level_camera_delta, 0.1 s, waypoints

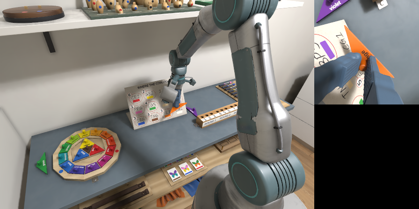R 100 537 727, 0 100 -3, -29 -3 -96, 11. Base. Camera 1467, 0 59 80, 100 -1 0

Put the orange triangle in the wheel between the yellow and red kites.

R462499488499513501498 B500501500
